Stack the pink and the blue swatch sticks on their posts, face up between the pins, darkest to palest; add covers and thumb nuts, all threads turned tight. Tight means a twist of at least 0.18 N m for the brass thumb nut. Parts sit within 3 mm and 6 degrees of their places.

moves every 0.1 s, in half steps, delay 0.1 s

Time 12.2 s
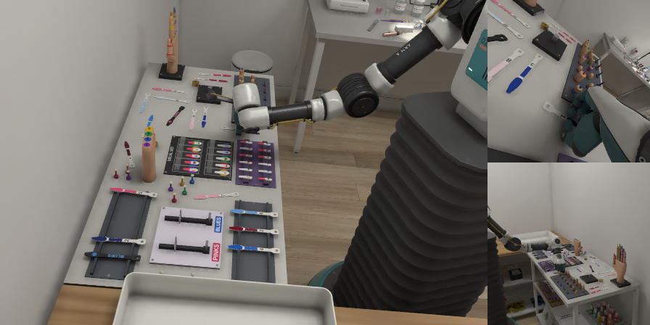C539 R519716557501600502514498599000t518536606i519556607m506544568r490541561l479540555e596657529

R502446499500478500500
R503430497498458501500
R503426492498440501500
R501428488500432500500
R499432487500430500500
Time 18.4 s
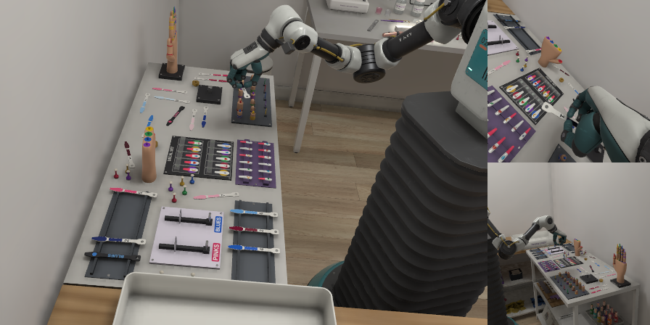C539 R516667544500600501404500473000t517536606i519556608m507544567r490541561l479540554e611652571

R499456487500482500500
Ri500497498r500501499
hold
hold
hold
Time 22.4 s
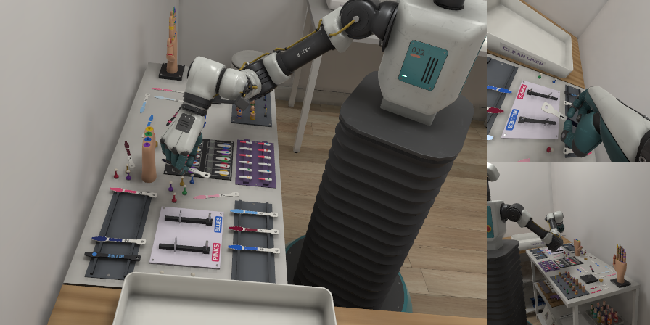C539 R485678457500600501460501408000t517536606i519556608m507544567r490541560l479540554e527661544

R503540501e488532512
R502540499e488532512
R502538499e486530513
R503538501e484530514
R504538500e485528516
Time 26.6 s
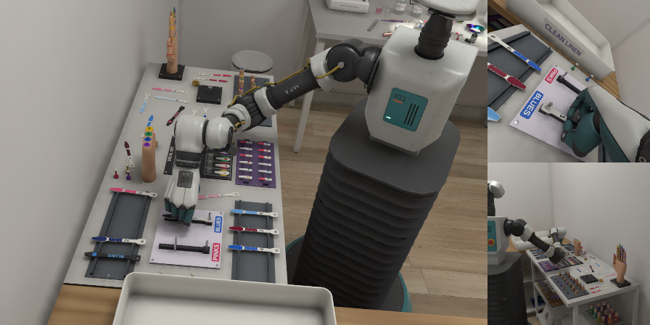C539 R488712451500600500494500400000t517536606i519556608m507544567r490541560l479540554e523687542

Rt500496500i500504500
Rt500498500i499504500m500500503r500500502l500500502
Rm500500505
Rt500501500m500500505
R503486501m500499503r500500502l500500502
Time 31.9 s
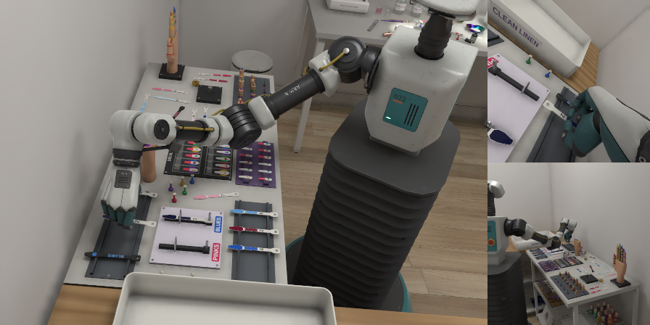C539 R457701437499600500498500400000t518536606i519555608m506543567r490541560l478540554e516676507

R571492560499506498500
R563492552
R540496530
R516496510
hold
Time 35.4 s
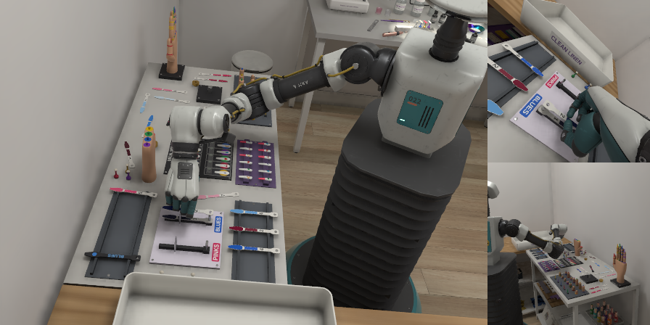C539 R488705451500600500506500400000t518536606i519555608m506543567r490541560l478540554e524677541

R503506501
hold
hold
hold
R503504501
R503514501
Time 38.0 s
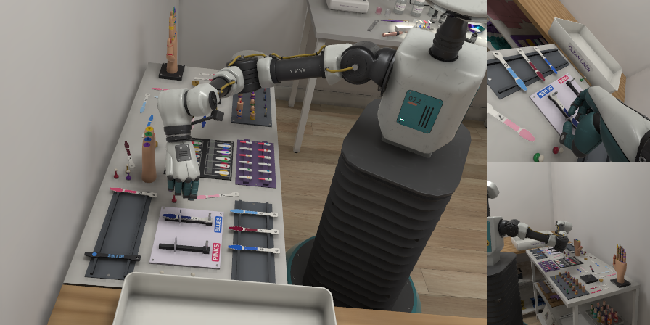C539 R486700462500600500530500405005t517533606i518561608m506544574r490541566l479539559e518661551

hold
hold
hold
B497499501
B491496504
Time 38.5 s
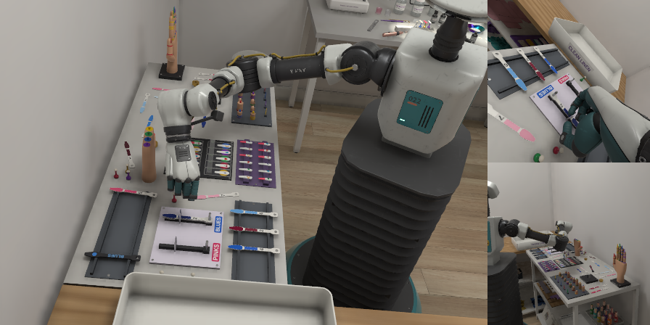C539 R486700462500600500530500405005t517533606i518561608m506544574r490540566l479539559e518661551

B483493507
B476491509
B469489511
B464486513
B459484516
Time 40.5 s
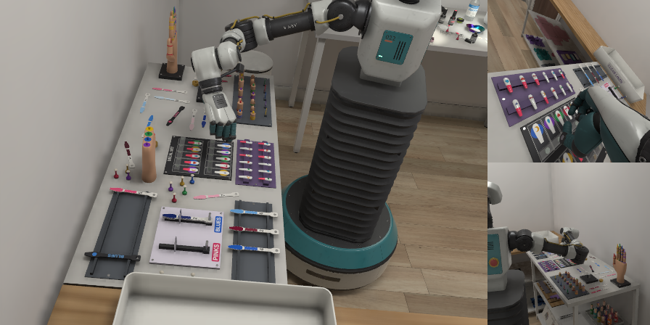C539 R506700525500600500552500415005t517533606i518561608m506544574r490540566l479539559e515662619

B475491510
B481493507
B488495504
hold
hold
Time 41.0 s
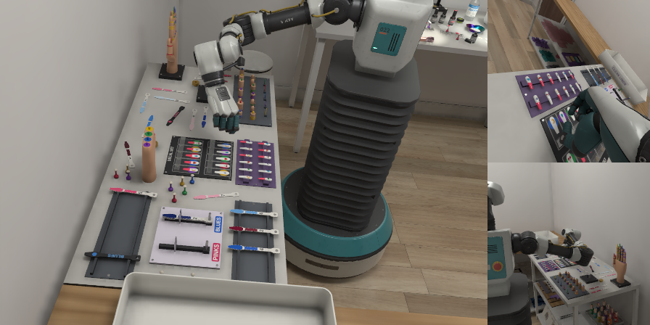C539 R507699534500600500555500416005t517533606i518561608m506544574r490540566l479539559e513661628

hold
hold
hold
hold
R489498534500484500500
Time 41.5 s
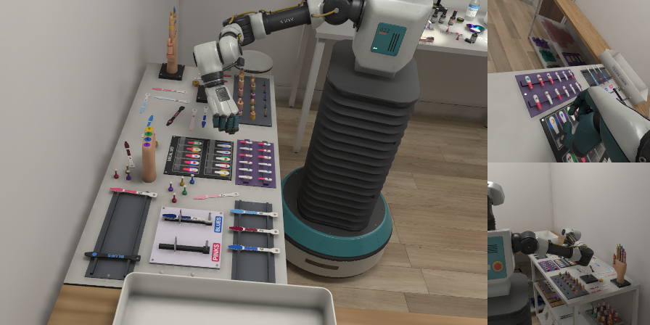C539 R507700533500600500555500417005t517533606i518561608m506544574r490540566l479539559e513661628

R475500566500466500500
R461500593501446502500
R459498602500434500500
R459498604500426500500
R460500601500424500500
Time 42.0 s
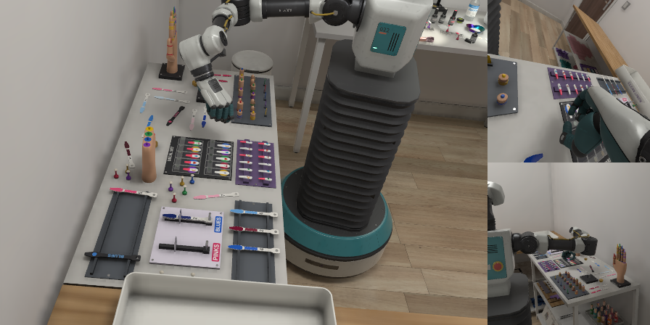C539 R500701549499600500580500439005t517533606i518561608m506544574r490540566l479539559e509643635

R461506603502426499500
R465514597502434499500
R479528569502452499500
R492536535502470499500
R502528510
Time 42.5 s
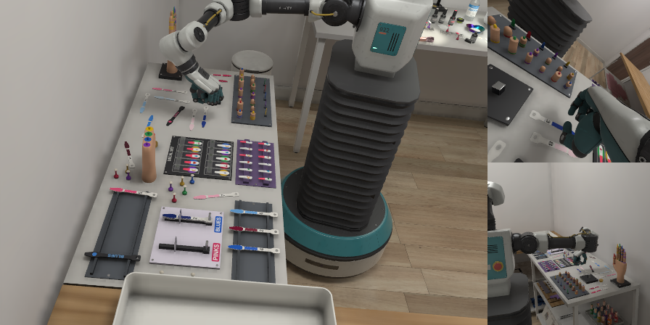C539 R490704572500600499600500492005t517533606i518561608m506544574r490540566l479539559e509642635

R503510503501496502500
hold
hold
R505510502
R504526500502498499500
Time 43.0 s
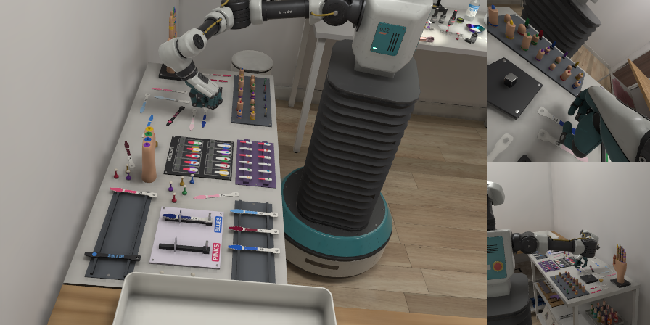C539 R490708573500600499600500498005t517533606i518561608m506544574r490540566l479539559e510648634

R504532500
R504528500
R503520503
R503512503
hold
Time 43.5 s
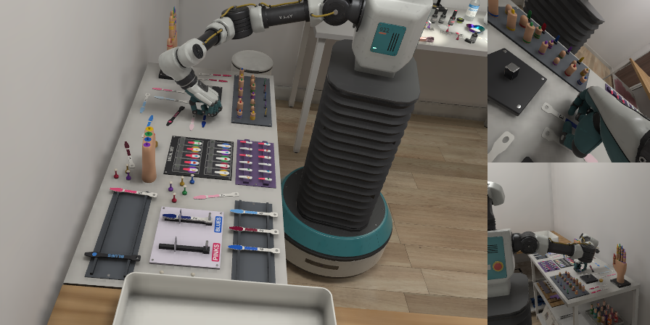C539 R491715572501600500600499499005t517533606i518561608m506544574r490540566l479539559e512656632

R503498501
Rt500505500i500495500
hold
hold
Ri500496500
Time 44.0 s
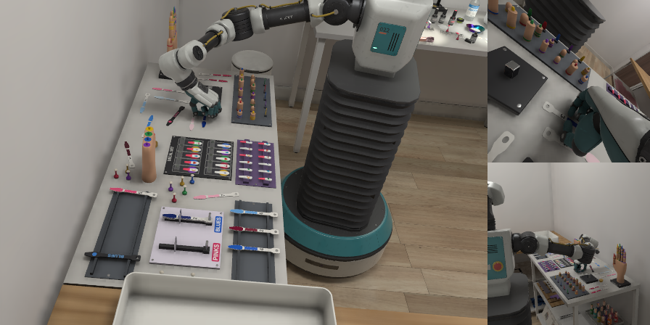C539 R491716572501600500600499499000t517536606i518558607m506544574r490540566l479539559e512657632

Rt500497500i500499500
Rt500499499i500498499m500500498r500501498l500500498
Rm500500497r500500497
Rt500502499i500498499m500500497l501500497
Rm500500497r500500497
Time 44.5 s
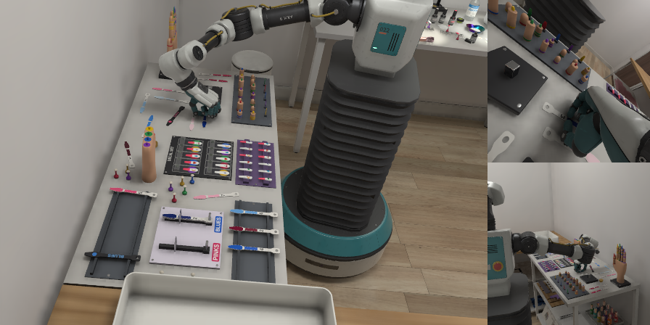C539 R491716572501600500600499499000t517535606i519556607m506544573r490540565l478539558e512657632

Rm500500497r500500497l500501498
Rm500500497l500501498
Rr500501498
R502488504501502502500
R503470501501504502500
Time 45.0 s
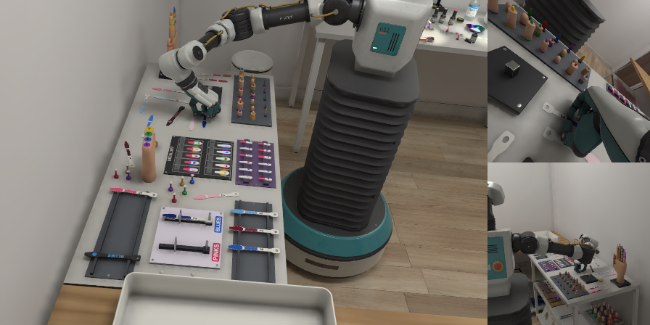C539 R491716572500600500600500499000t517535606i519556607m506544568r491540561l479540555e512657632

R501448493498514501500
R500428476498528501500
R496430452500544500500
R490446425500556500500
R489470408499564498500
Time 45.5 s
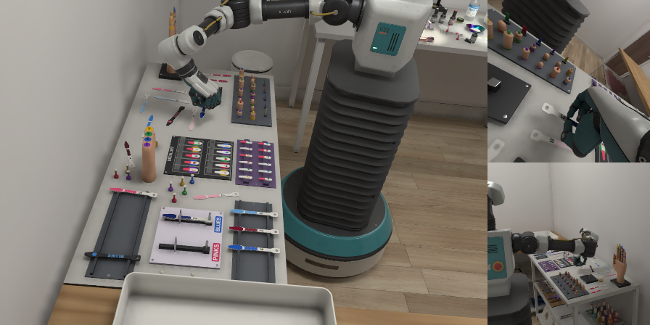C539 R490704567499600501598501480000t517535606i519556607m506544568r491541560l479540554e509648633

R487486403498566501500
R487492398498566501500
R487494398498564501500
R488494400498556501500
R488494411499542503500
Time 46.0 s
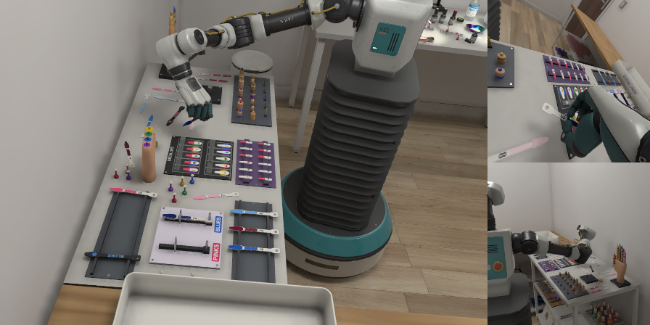C539 R486700542501600500572500431000t517535606i519556607m506544568r491541560l479540554e513662620

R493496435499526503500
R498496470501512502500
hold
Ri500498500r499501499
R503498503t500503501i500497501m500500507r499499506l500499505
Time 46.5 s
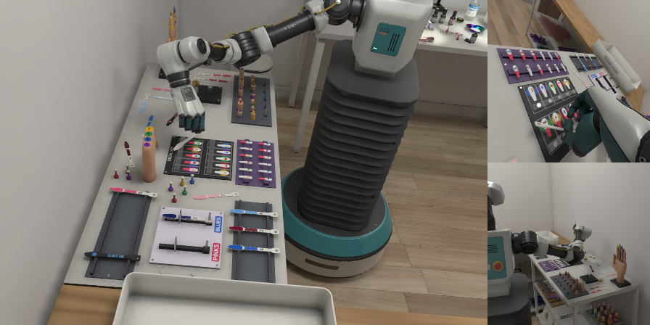C539 R484700529501600501556500417000t517537605i519555606m506544567r491541560l479540554e518667606

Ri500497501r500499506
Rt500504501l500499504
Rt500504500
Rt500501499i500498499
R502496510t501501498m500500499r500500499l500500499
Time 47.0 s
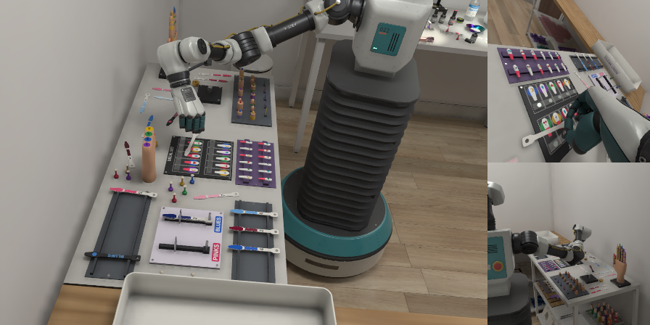C539 R484700529500600501556500417000t517540607i519552608m506544574r490540566l479539559e518667606

R503496527500496500500t500498499i500501499
R503496549500486500500t500495501i499506500m499500500r499500500l501500500
R502496576498466501500t500494500i499508500m500500501r500500501
R502496591498450501500t500495500i499507500m500500501r500500501l500500501
R504494595500448500500
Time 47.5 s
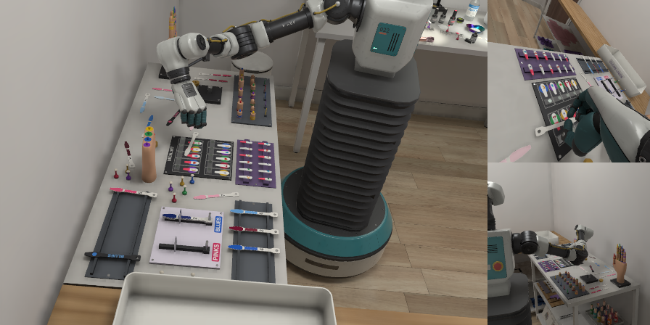C539 R484700538500600500565500424000t517536607i518557608m506544574r490540566l479539559e515664615

R503494580502458499500
R504496547500476500500
R504496518499490498500
hold
hold
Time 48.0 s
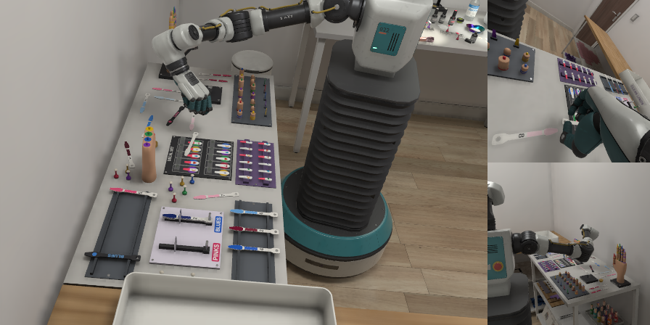C539 R484700553500600500584500446004t517534606i518561607m506544574r490540566l478539560e511656625

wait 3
R503498503
hold
hold
R502496504
hold
hold
B504501500
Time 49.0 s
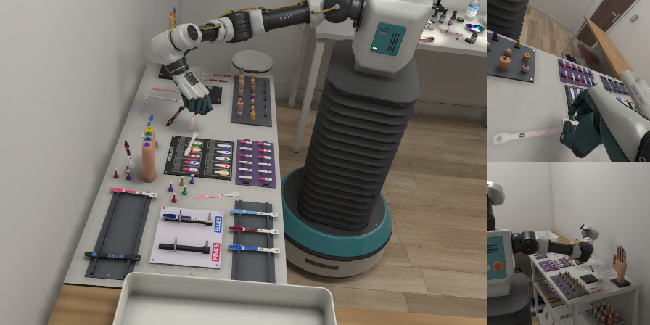C539 R484700553500600500584500446004t517534606i518561607m506544574r490540566l478539560e511657625

B513503499
B524507499
B534510498
B541511498
B544511498
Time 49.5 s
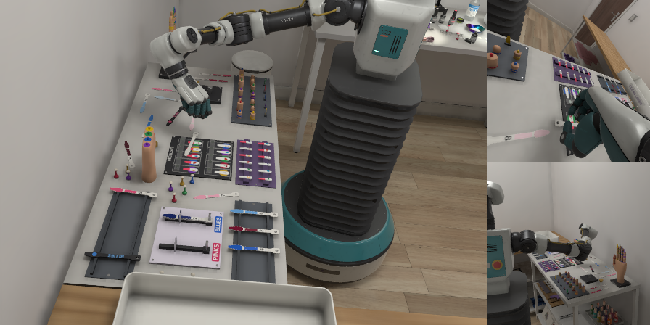C539 R484700545500600499584499446004t517533606i518561607m506544574r490540566l478539560e512657616

B541511498
B535510498
B527507499
B516504500
hold
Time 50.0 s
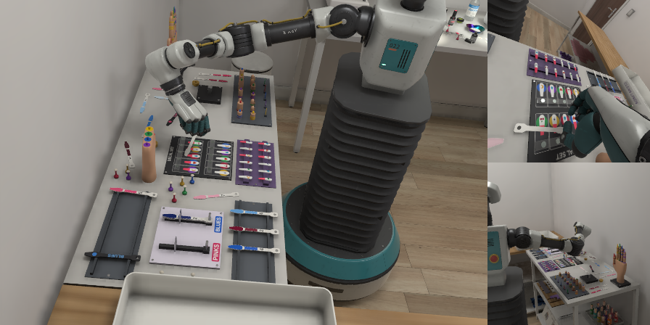C539 R484700524500600500584500445004t517533606i518561607m506544574r490540566l478539560e512656597

hold
hold
hold
hold
hold
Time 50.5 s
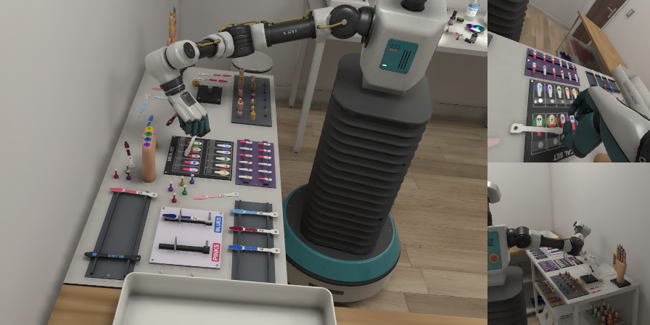C539 R484700524500600500584500445004t517533606i518561607m506544574r490540566l478539560e512656595

hold
hold
R504498533500484500500
R504502562500468500500
R504506582500454500500
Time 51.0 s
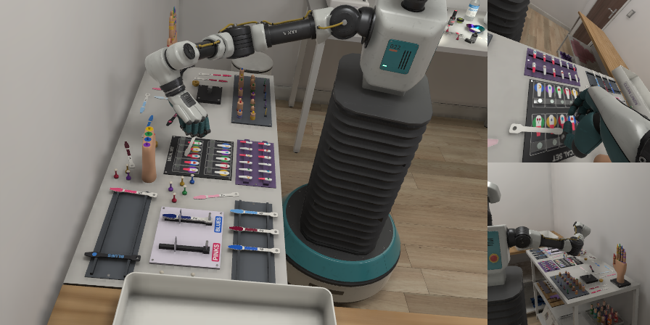C539 R484700525500600500586500448004t517533606i518561607m506544574r490540566l478539560e512656596

R504514582500450500500
R504524557500460500500
R503532527500474500500
R505524506
hold
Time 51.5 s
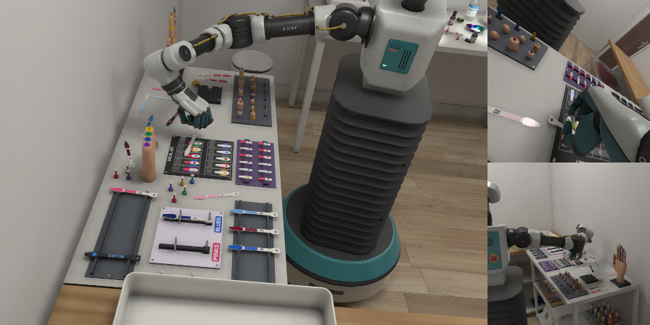C539 R484706541500600499598500481004t517533606i518561607m506544574r490540566l478539560e511652601

R503496501501500502500
R503494503
hold
R503504503
R503518501
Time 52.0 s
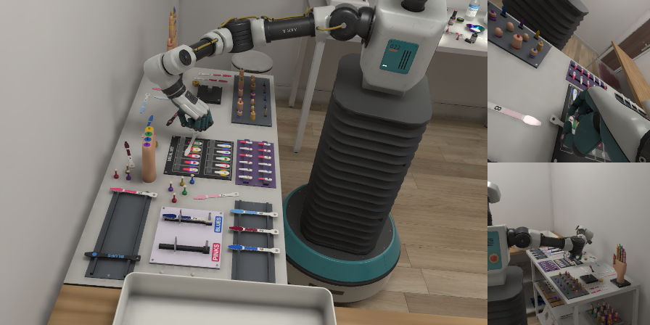C539 R484707540500600500598500482004t517533606i518561607m506544574r490540566l478539560e512653600

R503528501499500498500
R503528503
R503524503
R503516503
R503506501
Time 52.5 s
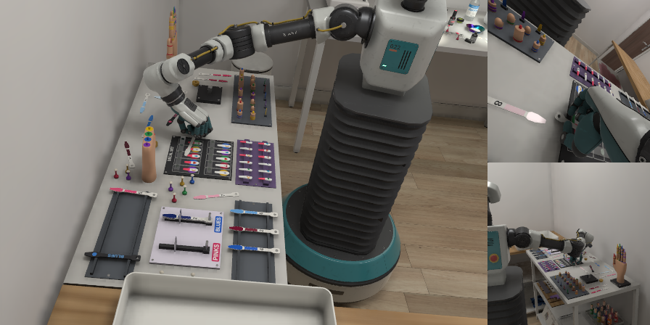C539 R484714540501600500598499482004t517533606i518561607m506544574r490540566l478539560e513658599

hold
hold
R503496503
Rt500505500i500496500
hold
Ri500496500
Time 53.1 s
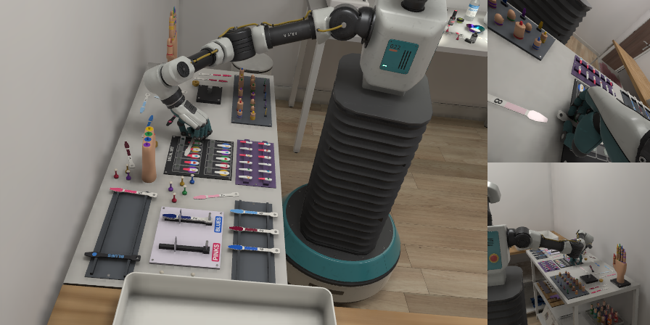C539 R484715540501600500598499482001t517536606i518559608m506544574r490540566l478539560e513660598

Ri500495500
Rt500498499i500499499
Rt501500498i501497498m500500498r500500498l501500499
Rt501504497i501496497m500500497r500500497l501500497
Ri501496498m500500497
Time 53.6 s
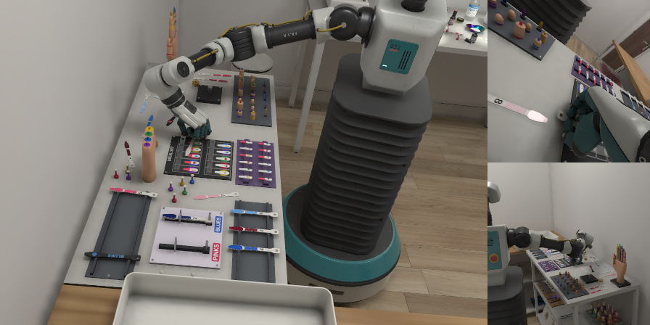C539 R484715540501600500598499482000t518536606i519556607m506544573r490540565l479539559e513660598

Rt500505498i500495498m500500497r500500497l501500497
Rm500500497r500500497
Rt500506498i501495498m500500497r500500497l501500498
Rt501506497i501494497m500500497r500500497l500500498
Rm500500497l500500498
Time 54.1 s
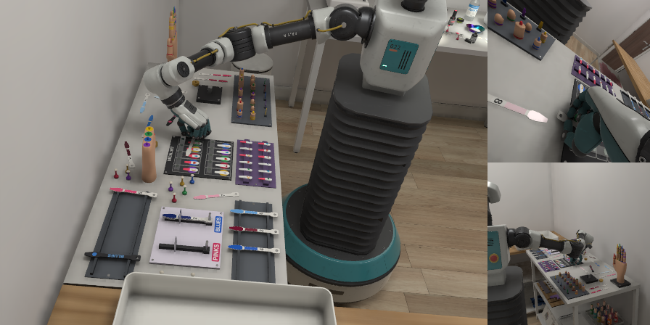C539 R484715540501600500598499482000t517536606i519556608m507544568r490540561l479539555e513660598

Rm500500497r500501497l500500498
R503492503
R503486503m500500497l500501498
R503476503
R503468501m500501498r499501499
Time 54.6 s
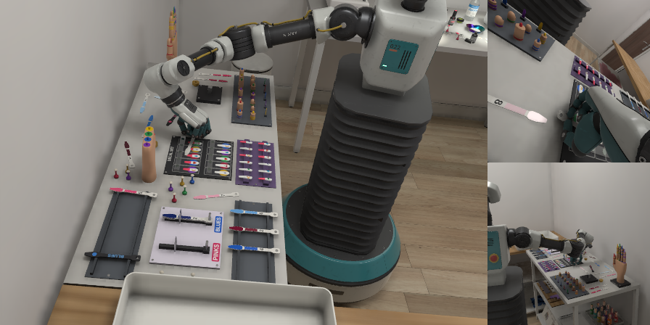C539 R484714540501600500598499482000t518536606i519556608m507544564r491541557l479540552e513659599

R503458501
R503456503r499501499l500501499
R503460503
R503470503
R503482503r500502499l500501500
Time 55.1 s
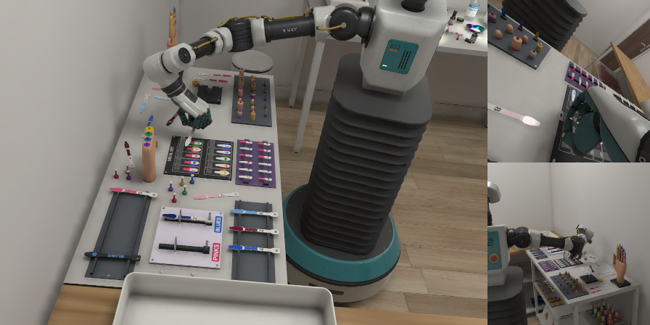C539 R484705540501600500598499482000t518536606i519556608m507545563r490542556l478541551e512653600

hold
hold
R504480500500502500500
R508464494501506502500
R521462469501518502500
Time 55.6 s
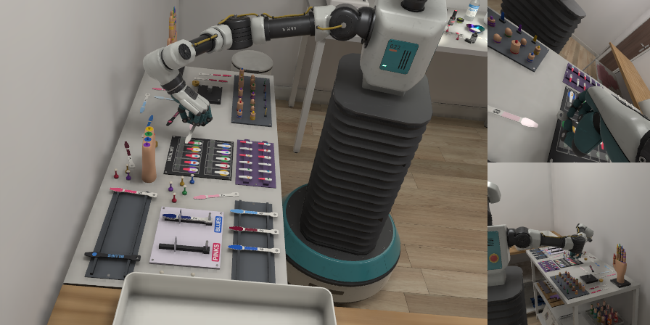C539 R485702540501600500598499481000t518536606i519556608m507545563r490543556l478542551e511651601

R537476441500532500500
R548486417500546500500
R553490408500554500500
R555492405498556501500
R555492405498554501500
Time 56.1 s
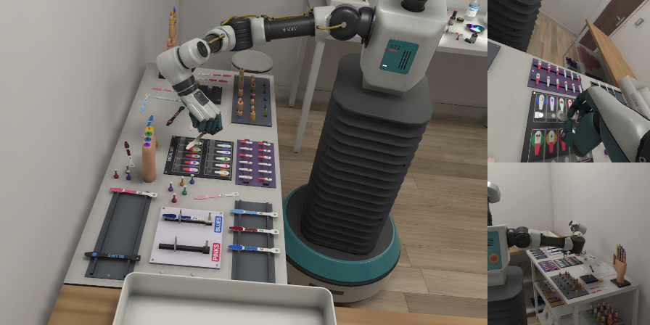C539 R493698525500600501588500453000t518536606i519556608m507545563r490543556l478542551e511652600

R549492414498544501500
R542494428498532501500
R525496458498516501500
R510496484498506501500
hold
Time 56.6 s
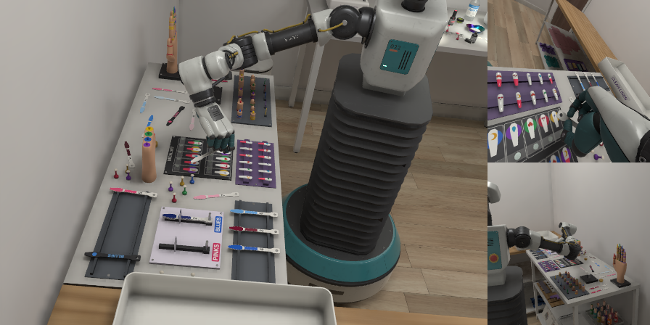C539 R504697505500600500568500427000t518536606i519556608m507545563r490543556l478542551e515664592

R502496504
hold
B502502500
B507506498
B515513495
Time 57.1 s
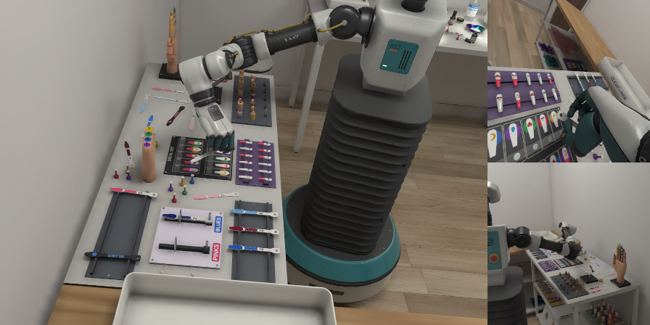C539 R504697505500600500568500427000t518536606i519556608m507545563r490543556l478542551e515664592

B523520493
B530527491
B537533490
B542537488
B546540487
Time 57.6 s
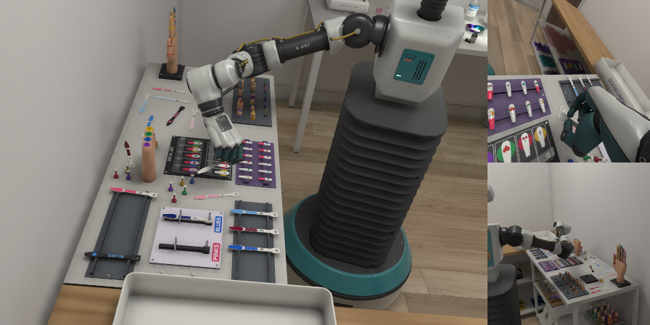C539 R510697491500600500566500425000t518536606i519556608m507545563r490543556l478542551e523664580

B549542485
B551544485
B551545485
B550543486
B549542486
